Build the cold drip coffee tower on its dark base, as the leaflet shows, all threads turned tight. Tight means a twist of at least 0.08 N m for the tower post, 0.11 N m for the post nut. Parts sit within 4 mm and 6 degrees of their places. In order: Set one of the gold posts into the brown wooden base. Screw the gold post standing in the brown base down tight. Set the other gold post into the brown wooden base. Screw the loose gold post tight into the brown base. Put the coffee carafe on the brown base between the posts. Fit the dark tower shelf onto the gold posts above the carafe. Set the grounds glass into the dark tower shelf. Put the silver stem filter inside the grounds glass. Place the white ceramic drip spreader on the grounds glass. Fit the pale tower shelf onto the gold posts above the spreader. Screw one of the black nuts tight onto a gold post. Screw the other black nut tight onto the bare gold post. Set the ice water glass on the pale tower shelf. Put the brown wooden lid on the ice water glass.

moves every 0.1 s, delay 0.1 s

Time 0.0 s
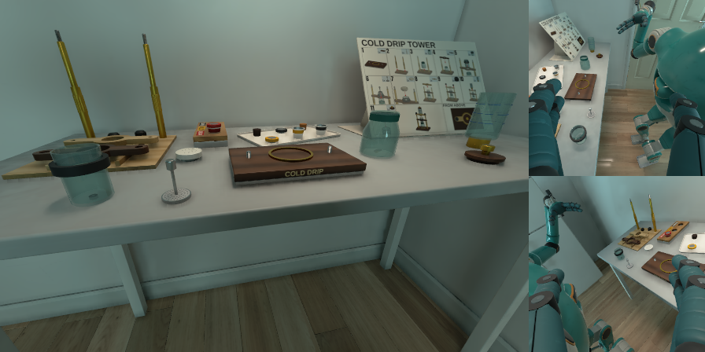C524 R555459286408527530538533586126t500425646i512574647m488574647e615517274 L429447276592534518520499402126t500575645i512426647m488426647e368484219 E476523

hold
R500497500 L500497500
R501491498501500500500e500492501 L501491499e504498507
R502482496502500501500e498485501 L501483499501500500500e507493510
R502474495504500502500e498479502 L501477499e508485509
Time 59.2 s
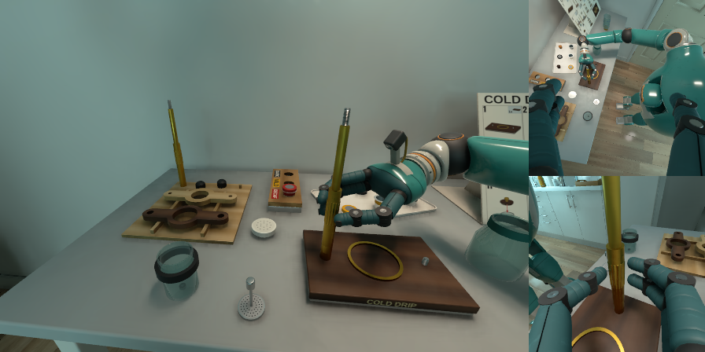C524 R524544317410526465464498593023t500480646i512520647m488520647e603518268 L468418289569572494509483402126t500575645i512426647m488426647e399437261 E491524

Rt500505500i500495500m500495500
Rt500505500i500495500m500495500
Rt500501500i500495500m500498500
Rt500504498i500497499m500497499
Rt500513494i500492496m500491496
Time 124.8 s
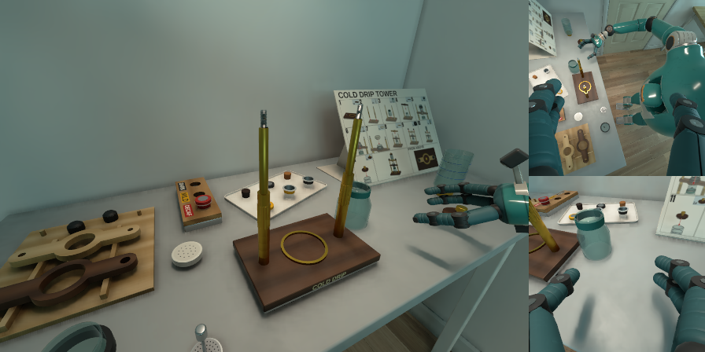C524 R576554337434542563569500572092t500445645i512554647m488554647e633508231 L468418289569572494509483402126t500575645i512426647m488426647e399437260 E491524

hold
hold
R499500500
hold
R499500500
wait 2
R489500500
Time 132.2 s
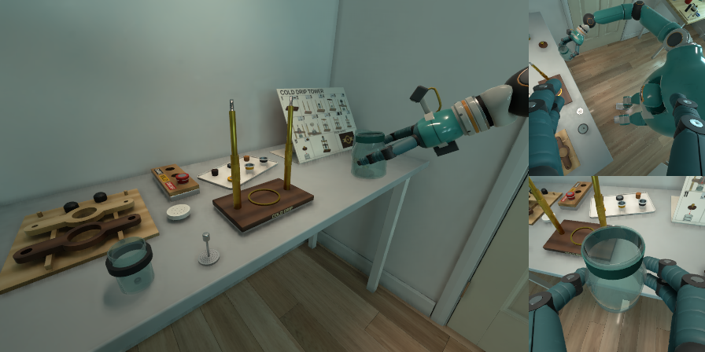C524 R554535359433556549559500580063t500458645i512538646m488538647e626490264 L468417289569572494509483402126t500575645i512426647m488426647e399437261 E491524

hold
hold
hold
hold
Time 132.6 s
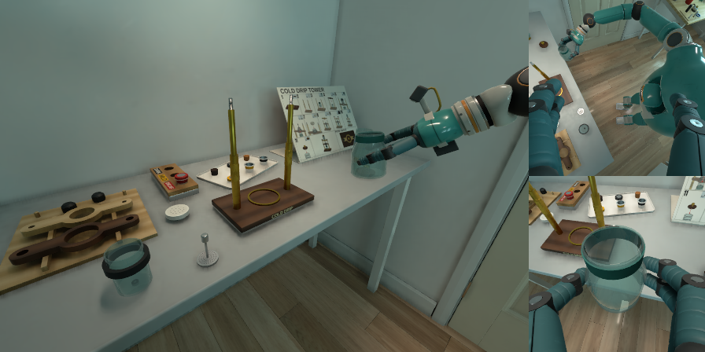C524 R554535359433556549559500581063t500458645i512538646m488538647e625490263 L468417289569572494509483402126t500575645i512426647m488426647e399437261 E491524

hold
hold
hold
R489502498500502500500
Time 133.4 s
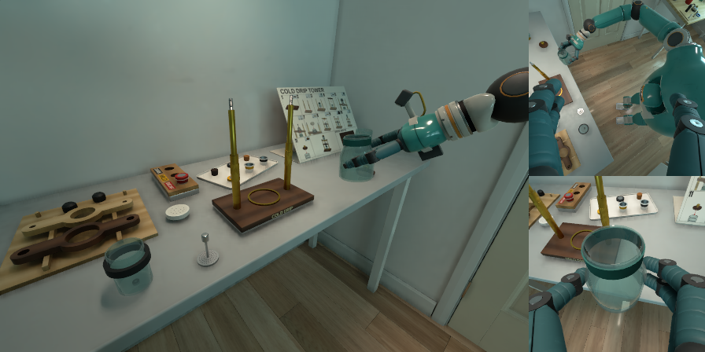C524 R545538357435555552563500578063t500458645i512538646m488538647e624489266 L468418289569572494509483402126t500575645i512426647m488426647e399437261 E491524

R462507494501505502500e487517509
R463508494501505502500e484537503
R461509495502506501500e478547500
R455509496502507501500
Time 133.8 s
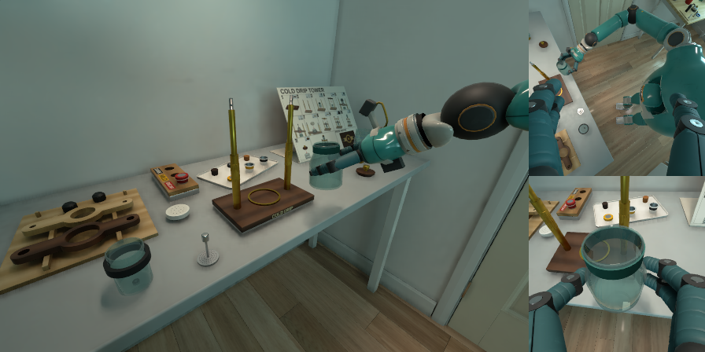C524 R526541354438553558569501573063t500458645i512538646m488538647e615501270 L468418289569572494509483402126t500575645i512426647m488426647e399436261 E491524

R451508502503510502500
R452508512503513503500
R459508523504515502500
R468509528504515502500
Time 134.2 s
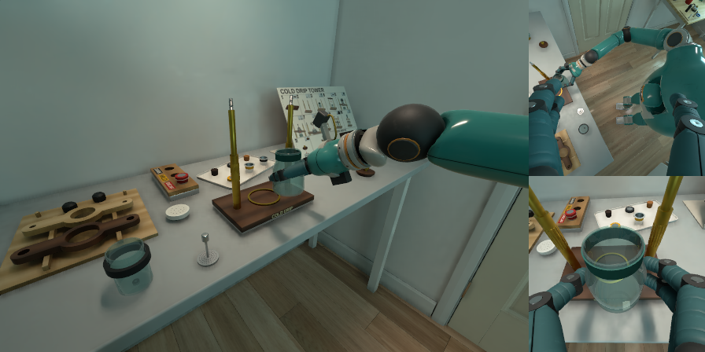C524 R505544357446548569579501561063t500458645i512538646m488538647e593522271 L468418289569572494509483402126t500575645i512426647m488426647e399437261 E491524

R479512522504511502500
R490516512502506500500
R498515504e491505498
R500507501501501500500e499501499
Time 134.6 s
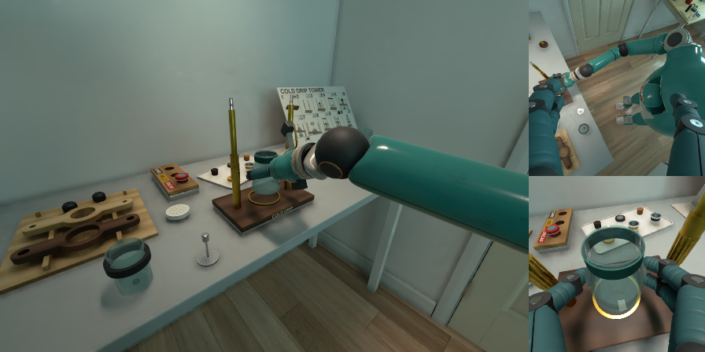C524 R497550365456545578587500549063t500458645i512538646m488538647e581529271 L468418289569572494509483402126t500575645i512426647m488426647e399437261 E491524

hold
hold
R499505500
R497509500501500500500
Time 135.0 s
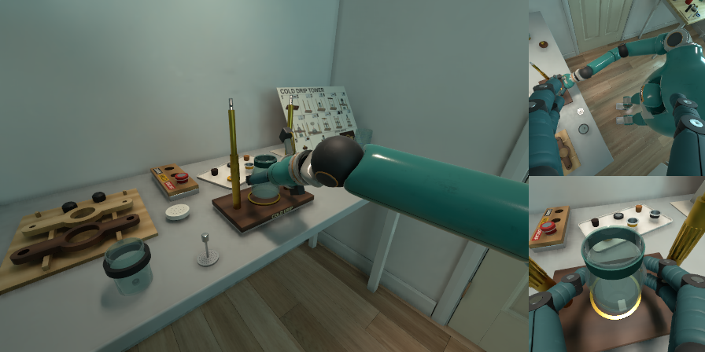C524 R497551365456544579587500549063t500458645i512538646m488538647e580529270 L468418289569572494509483402126t500575645i512426647m488426647e399437261 E491524

R498510500
R500508500
R500505500
hold
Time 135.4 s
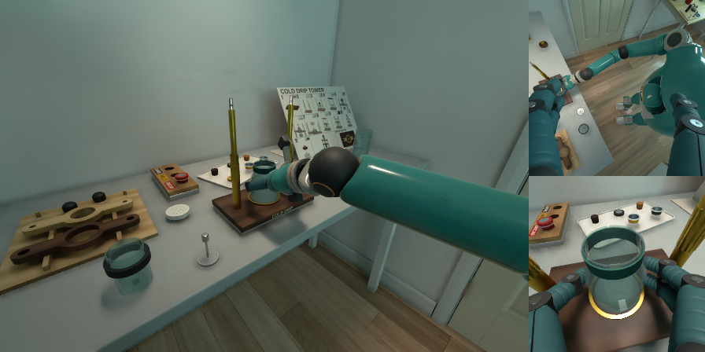C524 R497554366456543579587500549063t500458645i512538646m488538647e579530269 L468418289569572494509483402126t500575645i512426647m488426647e399437261 E491524

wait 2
Rt500509499i500493499m500492499
Rt500501500i500500501m500500501
Rt500499500i500501500m500501500
Rt500497500i500502500m500502500
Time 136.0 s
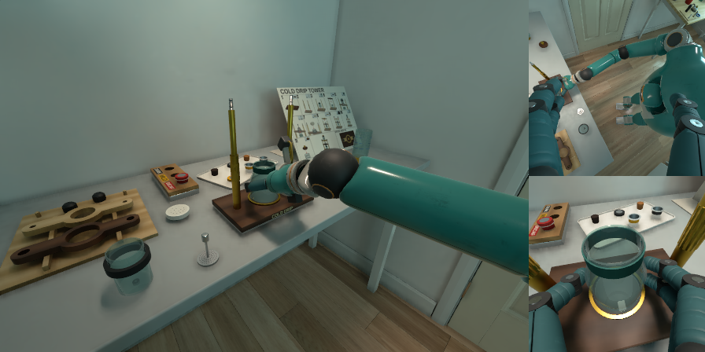C524 R496555366456543579587500549066t500457645i512539647m488540647e579531269 L468418289569572494509483402126t500575645i512426647m488426647e399437261 E491524

Rt500496500i500503500m500503500
Rt500492500i500509500m500508500
Rt500493500i500511500m500510500
hold
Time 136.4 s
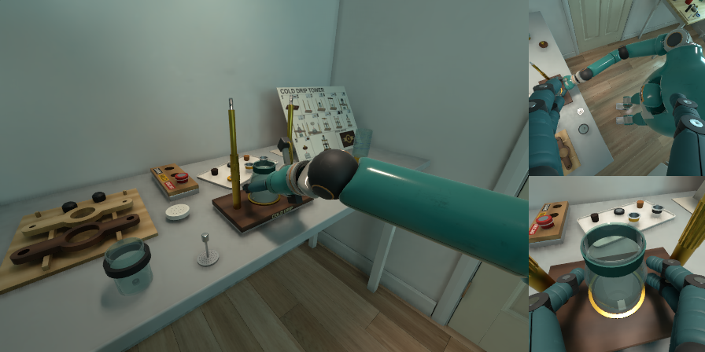C524 R497555366456543579587500549081t500450646i512547647m488547647e579531269 L468418289569572494509483402126t500575645i512426647m488426647e399437261 E491524

R500500500
Ri500501500
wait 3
R504496492
R509491484
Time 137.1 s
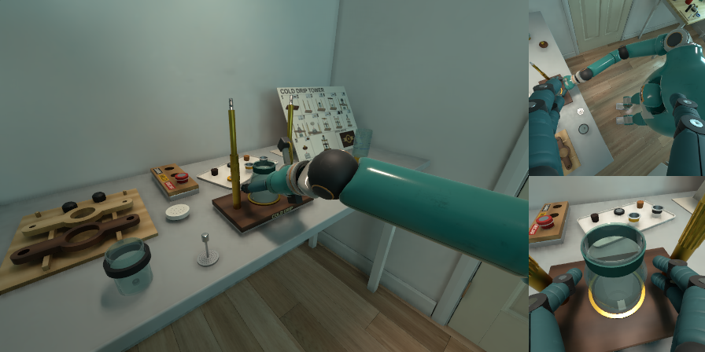C524 R497555365456543579587500549086t500448645i512551647m488551647e580531268 L468418289569572494509483402126t500575645i512426647m488426647e399437261 E491524

R512487479
R512486476498500500500t500503500i500497500m500497500
R510485473494502500500t500508500i500495500m500495500e519498493
R508482471491503499500t500503500i500498500m500498500e514495498
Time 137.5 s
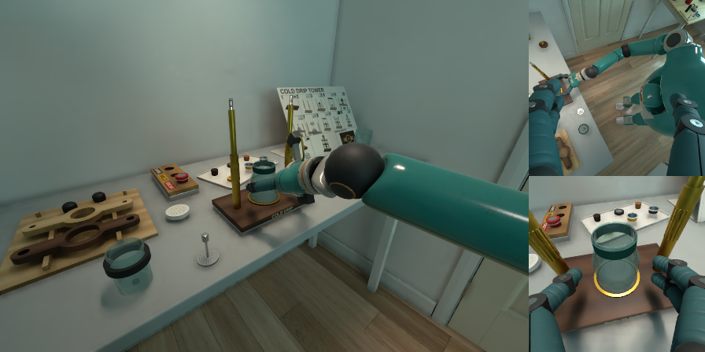C524 R502549355457545578588501548083t500449645i512550647m488550647e588532264 L468418289569572494509483402126t500575645i512426647m488426647e399437261 E491524

R506481470488504499500t500507500i500494500m500495500e508494502
R505480469485505499500t500516499i500487500m500487500e503493506
R504481469485505499500t500501500i500497500m500497500e499493509
R504482472486505498500t500493500i500505500m500504500
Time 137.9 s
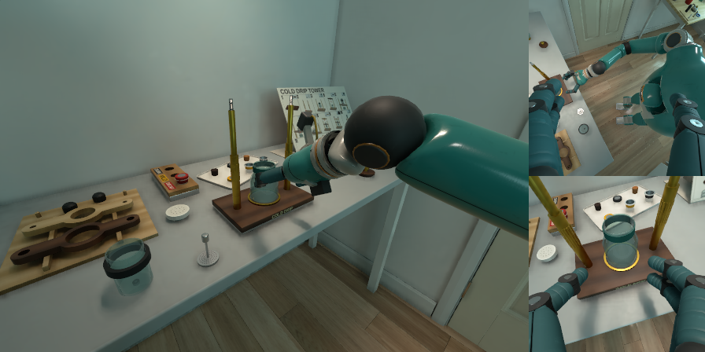C524 R505542342462560571591508542062t500462645i512540647m488541647e590529266 L468418289569572494509483402126t500575645i512426647m488426647e399437261 E491524

R503486478489504498500
R501489485492503499500
R501495493495502500500
R500498498t500499500
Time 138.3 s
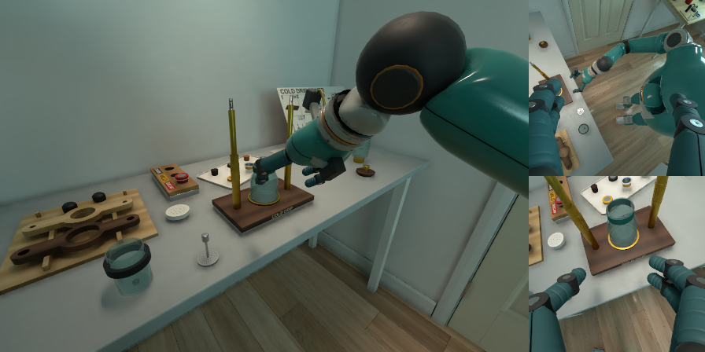C524 R507536333467570563593512535078t500452645i512547647m488547647e588528268 L468418289569572494509483402126t500575645i512426647m488426647e399437261 E491524

hold
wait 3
B500501500
B501505502
B501510504
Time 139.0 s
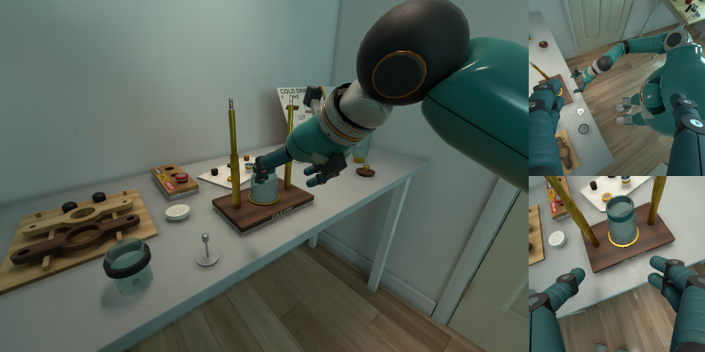C524 R507536333467571563593512535079t500452645i512547647m488547647e587528268 L468418289569572494509483402126t500575645i512426647m488426647e398437260 E491524

B501516506
B502521507
B503525508
B503528510
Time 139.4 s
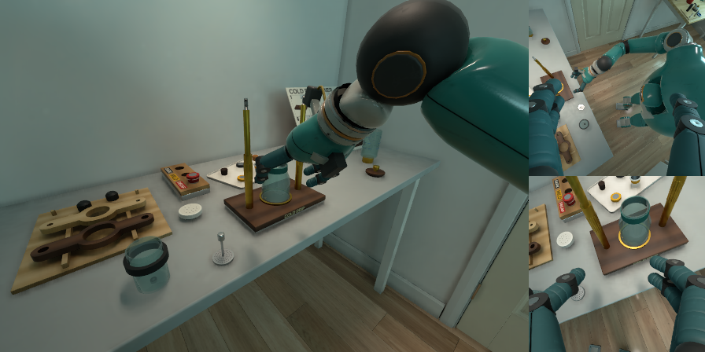C524 R507536333467571563593512535079t500452645i512547647m488547647e586528269 L468418289569572494509483402126t500575645i512426647m488426647e397437260 E491524

B503531511
B503534512
B503536512
B503536513
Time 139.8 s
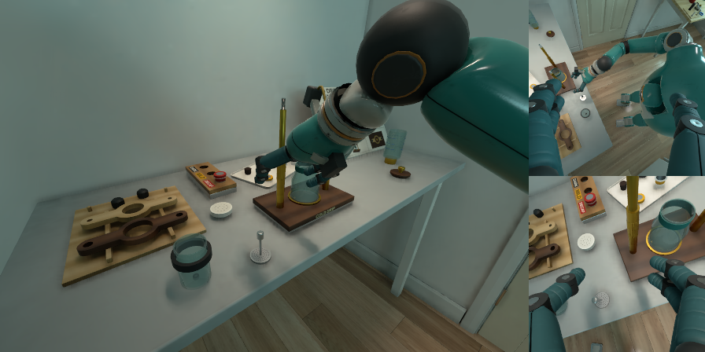C524 R507536333467571563593512535079t500452645i512547647m488547647e586528269 L468418289569572494509483402126t500575645i512426647m488426647e396437260 E491524

B503536513
B503535512
B503533511
B503531511
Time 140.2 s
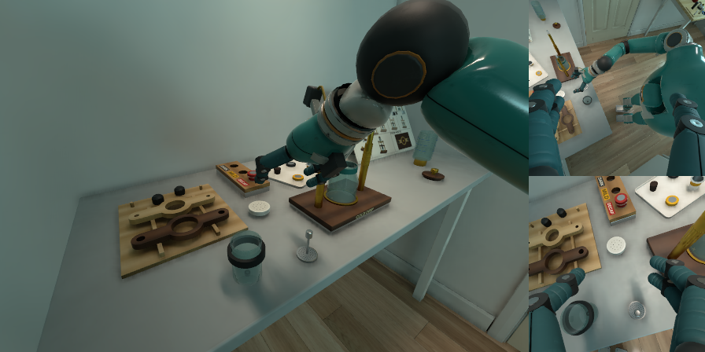C524 R507536333467571563593512535079t500452645i512547647m488547647e588528268 L468418289569572494509483402126t500575645i512426647m488426647e399437261 E491524

B502528510
B502524508
B502519506
B501514505
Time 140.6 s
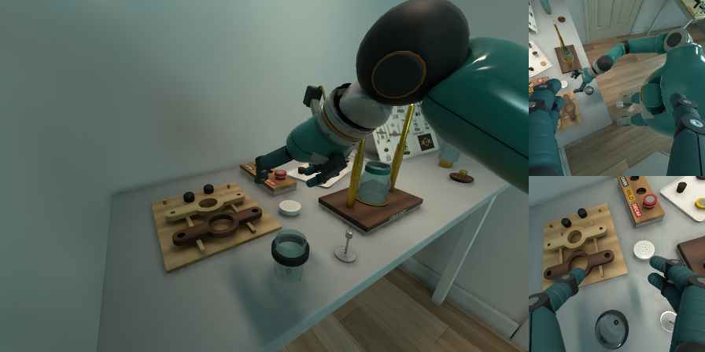C524 R507536333467571563593512535079t500452645i512547647m488547647e587528269 L468418289569572494509483402126t500575645i512426647m488426647e398437260 E491524

B501509504
hold
hold
hold
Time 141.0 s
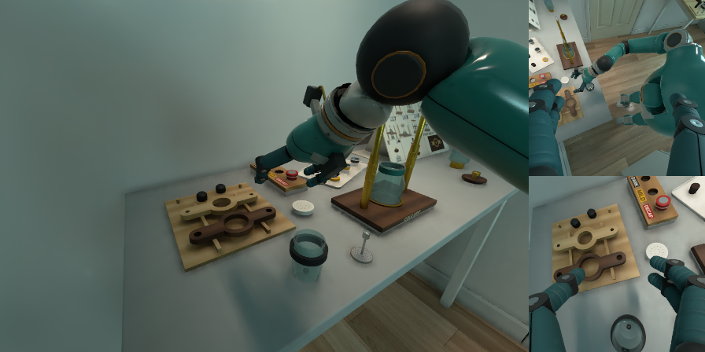C524 R507536333467571563593512535079t500452645i512547647m488547647e588528268 L468418289569572494509483402126t500575645i512426647m488426647e399437261 E491524

hold
hold
hold
hold
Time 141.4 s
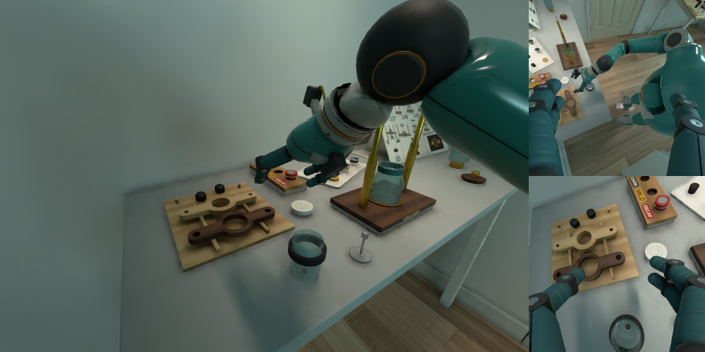C524 R507536333467571563593512535079t500452645i512547647m488547647e588528268 L468418289569572494509483402126t500575645i512426647m488426647e399437261 E491524

hold
R497501504497503500500
R493503507494505499500
R489504511491508498500
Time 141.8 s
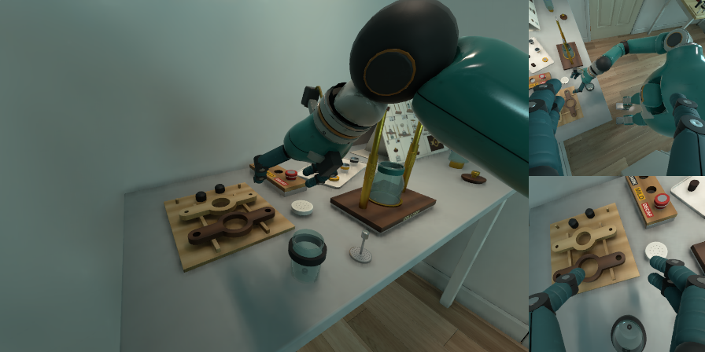C524 R505537334470574561594513531079t500452645i512547647m488547647e584527270 L468418289569572494509483402126t500575645i512426647m488426647e399437261 E491524

R487505514488510498500
R486506514487511498500
R486506513487512498500
R486505511487512498500
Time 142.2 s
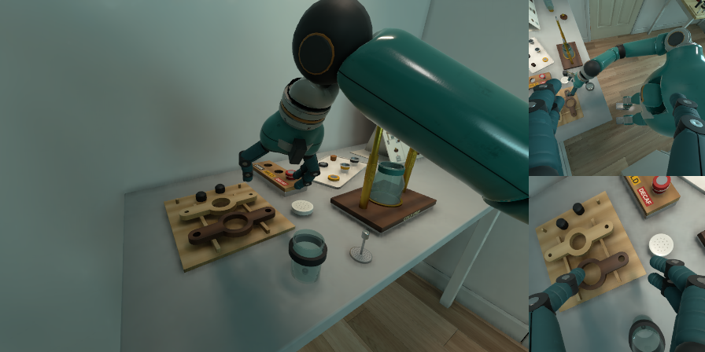C524 R500540340482585550598514513079t500452645i512547647m488547647e570524278 L468418289569572494509483402126t500575645i512426647m488426647e399437261 E491524

R485505508487511498500
R485505505487511499500
R486504503487512499500
R486504501487512499500
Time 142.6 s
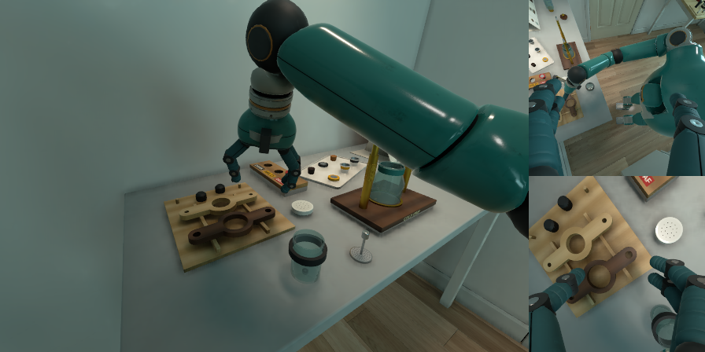C524 R494542342490593536599513495079t500452645i512547647m488547647e559519282 L468418289569572494509483402126t500575645i512426647m488426647e399437261 E491524

R486504498487512499500
R486504495487512499500
R486503493487511499500
R486503492487511499500
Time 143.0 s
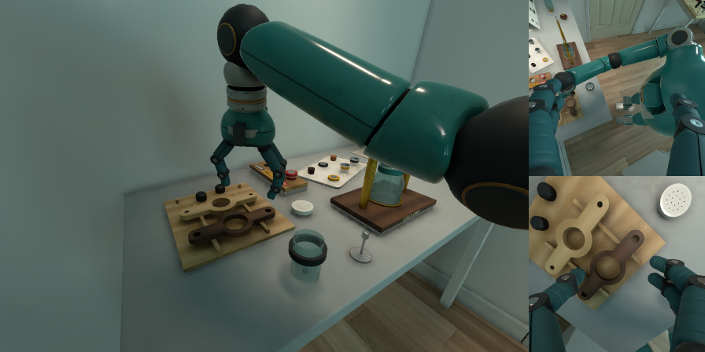C524 R488544340497599515596507473079t500452645i512547647m488547647e543512285 L468418289569572494509483402126t500575645i512426647m488426647e399437261 E491524

R487502492488510499500
R490502493491508499500
R494502495494506499500
R497501497
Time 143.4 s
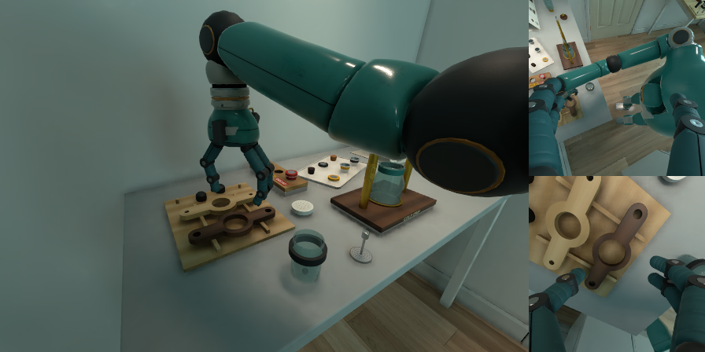C524 R483545337500600501592500461079t500452645i512547647m488547647e535507285 L468418289569572494509483402126t500575645i512426647m488426647e399437261 E491524

hold
hold
hold
R498508505
R496516509
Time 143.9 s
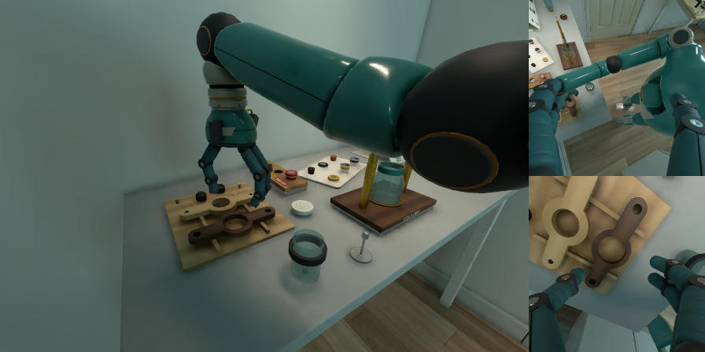C524 R483545337500600500592500460079t500452645i512547647m488547647e535506285 L468418289569572494509483402126t500575645i512426647m488426647e399437261 E491524

R497520507499501500500
R498522504
R499523502
R500523500
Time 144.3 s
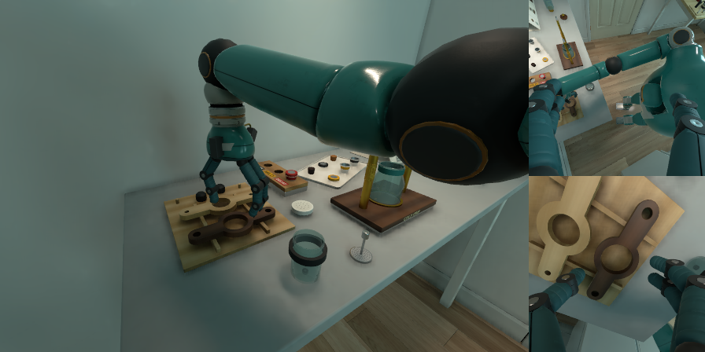C524 R482555340500600499591499459079t500452645i512547647m488547647e532505285 L468418289569572494509483402126t500575645i512426647m488426647e399437261 E491524

R501521499
R500519499
R500511500
hold
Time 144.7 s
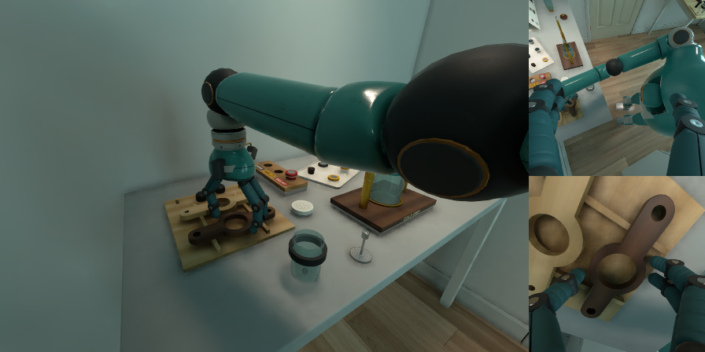C524 R482562340500600499591500459079t500452645i512547647m488547647e531507283 L468418289569572494509483402126t500575645i512426647m488426647e399437261 E491524

hold
R500500500t500504500i500496500m500496500
Rt500505500
Ri500495500m500496500
Rt500504500i500495500m500495500
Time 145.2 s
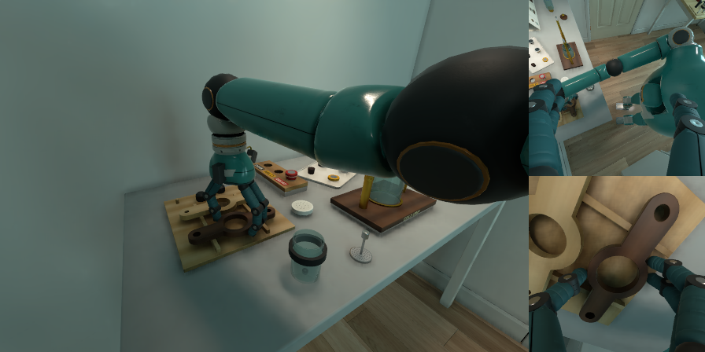C524 R482563340500600499591500459069t500457645i512542647m488543647e531507283 L468418289569572494509483402126t500575645i512426647m488426647e399437261 E491524

Rt500504500i500495500m500495500
Rt500504500i500495500m500495500
Rt500499500i500495500m500501500
Rt500506499m500496499
Rt500514498i500491499m500490499
Rt500520497i500487498m500486498
hold
Rt500520497i500485498m500485498
hold
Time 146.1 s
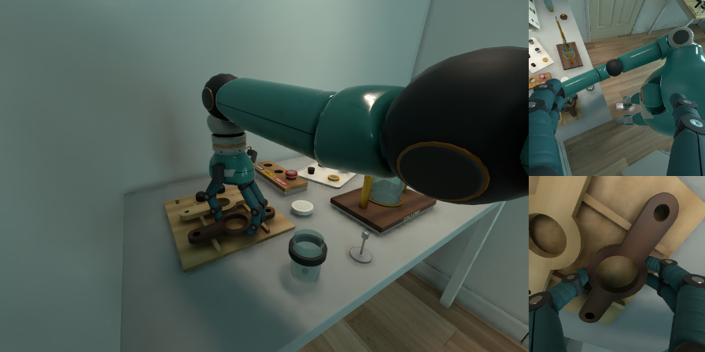C524 R482563340500600499591500459064t500459645i512539647m488541647e531507283 L468418289569572494509483402126t500575645i512426647m488426647e399437261 E491524

Rt500519497
hold
R500498500e504499502
R500489500e505498504
R500480501501499500500e504497503
R500475501503498501500e506499502
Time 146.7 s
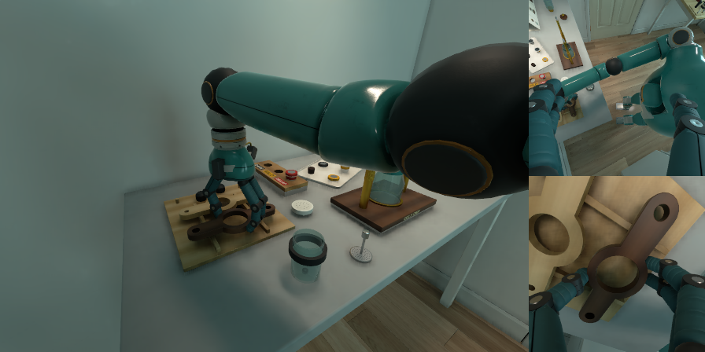C524 R482559340500600500592500460064t500459645i512539647m488541647e533507284 L468417289569572494509483402126t500575645i512426647m488426647e399436261 E491524

R501475501505496501500e509502502
R502480501508493500500
R503485502512490500500
R504487502514489501500
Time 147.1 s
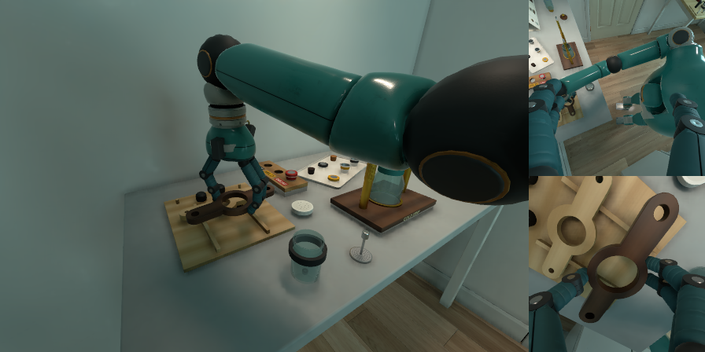C524 R482551340499599510594505468064t500459645i512539647m488541647e536508285 L468418289569572494509483402126t500575645i512426647m488426647e399437261 E491524

R503487501514489501500
R503487502513489501500
R503487503513489501500
R503487502514489501500
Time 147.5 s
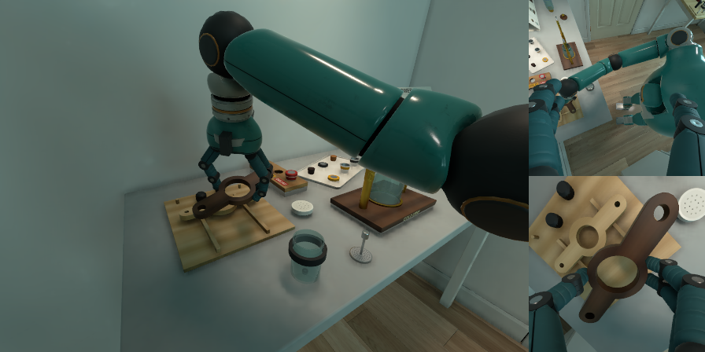C524 R484544342493594532599512488064t500459645i512539647m488541647e547516283 L468418289569572494509483402126t500575645i512426647m488426647e399437261 E491524

R503487502514489501500
R503488502514489501500
R503488502514489501500
R503487502513489501500e523504499
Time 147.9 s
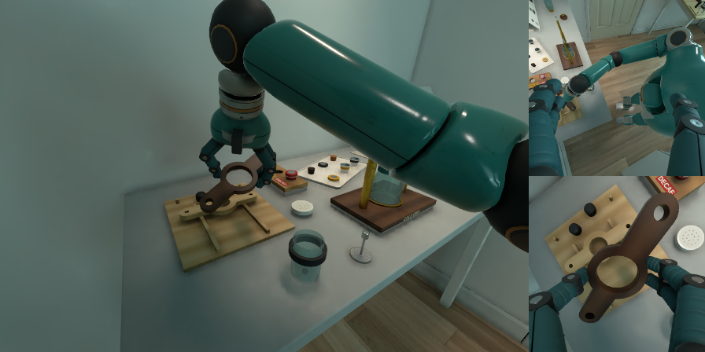C524 R485538343484585550599514508064t500459645i512539647m488541647e555519282 L468418289569572494509483402126t500575645i512426647m488426647e399437261 E491524

R504487503513489501500e523502499
R504488503514489501500e523504497
R503488502514489501500e523504496
R503488502514489501500
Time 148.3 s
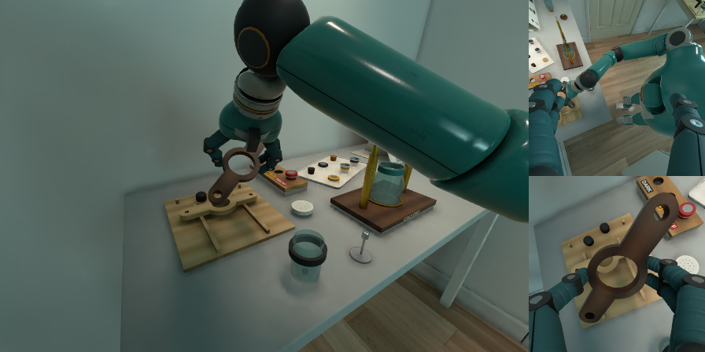C524 R486532344473573563596512527064t500459645i512539647m488541647e566521281 L468418289569572494509483402126t500575645i512426647m488426647e399437261 E491524

R503487503514489501500
R503488503514489501500
R504488503514489501500
R504488503513489501500
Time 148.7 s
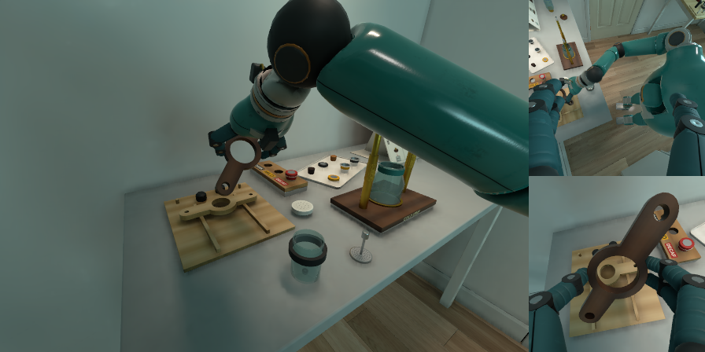C524 R487526345461558572589506544064t500459645i512539647m488541647e575522278 L468418289569572494509483402126t500575645i512426647m488426647e399437261 E491524

R503489502512490501500
R502491502510492501500
R502494501507495501500
R501497501504497501500e508497500
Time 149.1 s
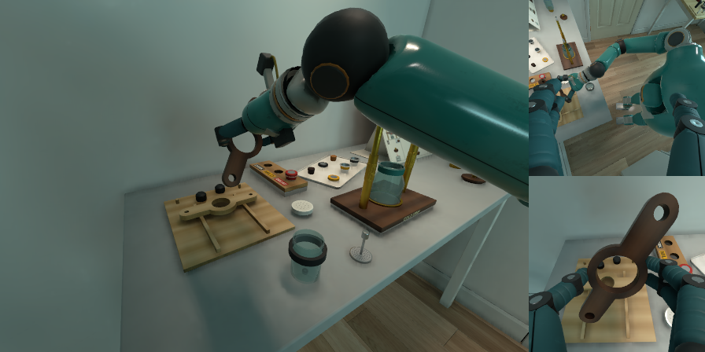C524 R488522346451546574584499555064t500459645i512539647m488541647e582522276 L468418289569572494509483402126t500575645i512426647m488426647e399437261 E491524

hold
hold
R500500500
B500500501
B502498511
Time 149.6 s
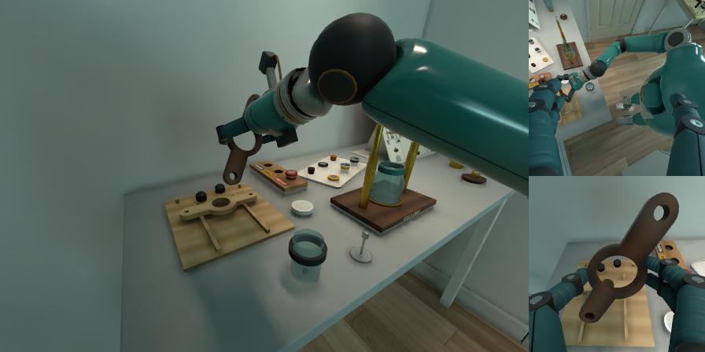C524 R488522346450545574583499556064t500459645i512539647m488541647e583521277 L468418289569572494509483402126t500575645i512426647m488426647e399437261 E491524

B506495525
B509493534
B508493531
B504496517
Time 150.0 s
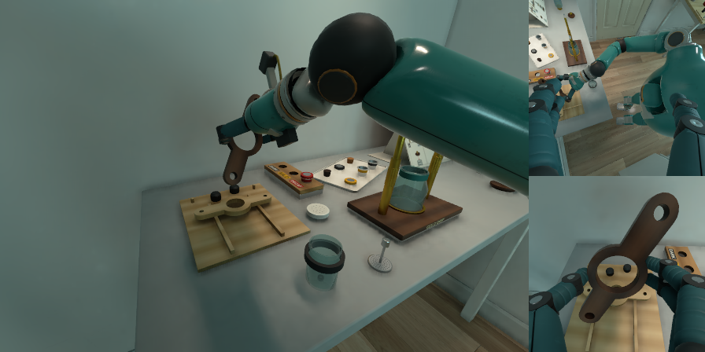C524 R488522346450545574583499556064t500459645i512539647m488541647e584521275 L468418289569572494509483402126t500575645i512426647m488426647e399437261 E491524

hold
hold
hold
hold
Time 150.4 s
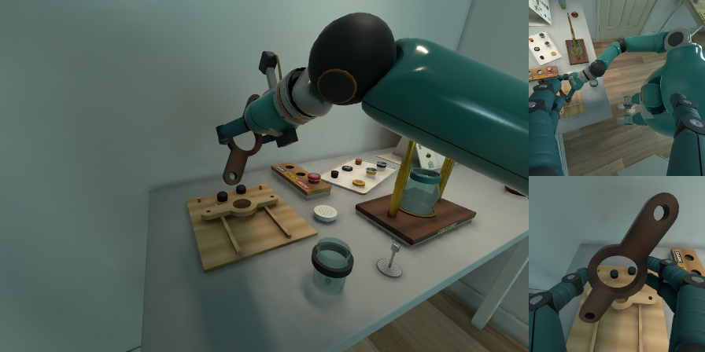C524 R488522346450545574583499556064t500459645i512539647m488541647e583521277 L468417289569572494509483402126t500575645i512426647m488426647e399437261 E491524

hold
hold
hold
R506495498499497498500
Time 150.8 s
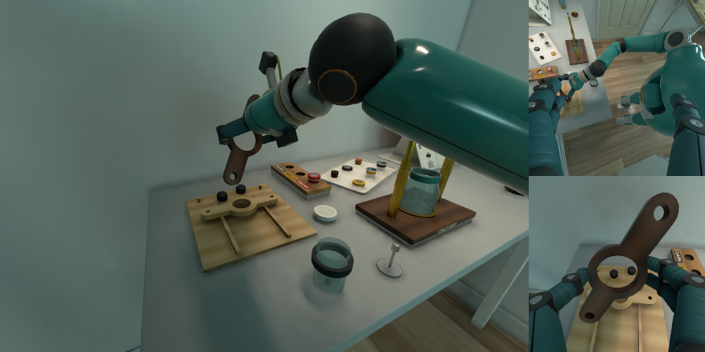C524 R488522346450545574583499556064t500459645i512539647m488541647e583521277 L468418289569572494509483402126t500575645i512426647m488426647e399437261 E491524

R514491497498493496500
R521485495497488495500
R526482494496486493500
R528479493496485492500
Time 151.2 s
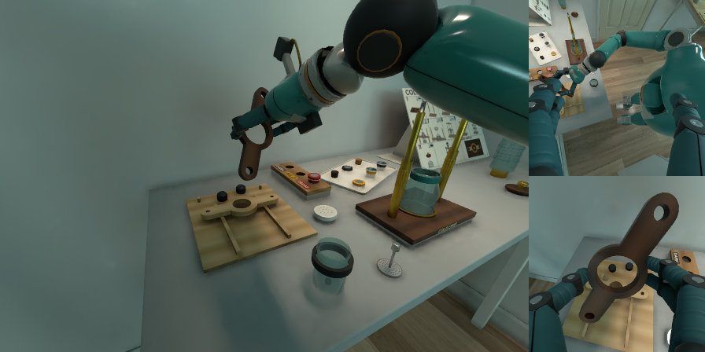C524 R496516343444552564573495568064t500459645i512539647m488541647e595511279 L468418289569572494509483402126t500575645i512426647m488426647e399437261 E491524

R528479492495484492500e535458502
R528479492495484492500e532458500
R529479493495484492500
R529481492495484492500
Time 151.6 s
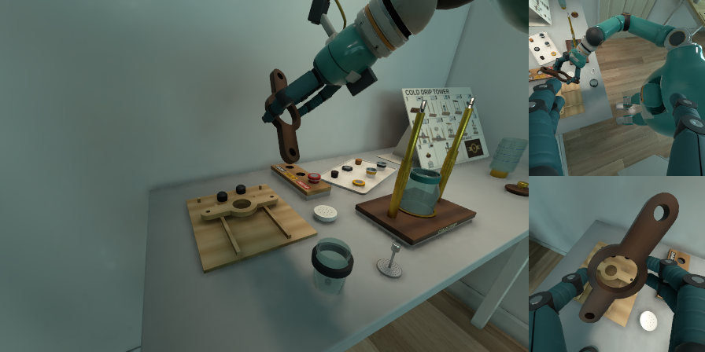C524 R509508340438563547554492584064t500459645i512539647m488541647e609494279 L468418289569572494509483402126t500575645i512426647m488426647e399437261 E491524

R528480492495484492500
R528480492495484492500
R528480492495483492500
R527480492496483492500
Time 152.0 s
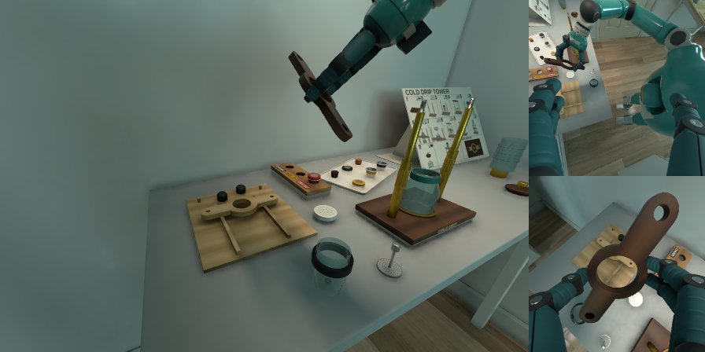C524 R522500336438573527532492594064t500459645i512539647m488541647e614483278 L468418289569572494509483402126t500575645i512426647m488426647e399437261 E491524

R527481493496484492500
R527483495496484492500
R527484497497484492500
R526487499499484491500
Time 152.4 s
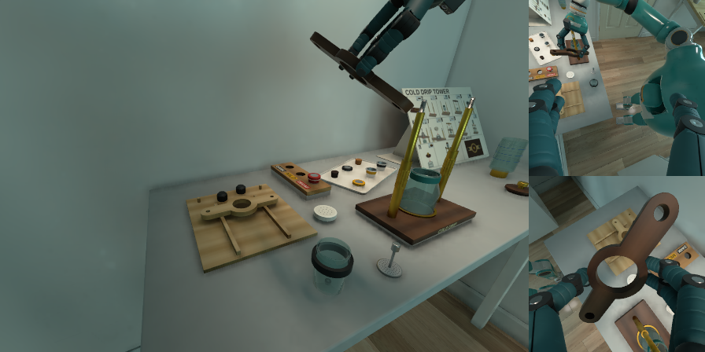C524 R534492334443582509507494600064t500459645i512539647m488541647e614476279 L468418289569572494509483402126t500575645i512426647m488426647e399437261 E491524

R526490502500484491500
R525493505501484491500
R524496507501484491500
R523498509502484491500
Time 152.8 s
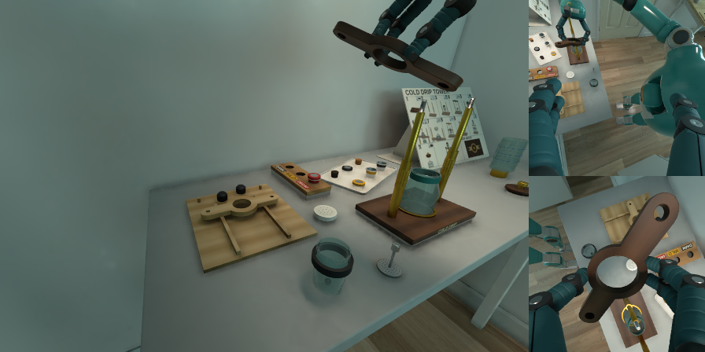C524 R545489336454589497482493598064t500459645i512539647m488541647e611471282 L468418289569572494509483402126t500575645i512426647m488426647e399437261 E491524

R523499511504484491500
R522501512504484492500e493487505
R522502513504485492500e495483503
R522502513505485492500e496483502
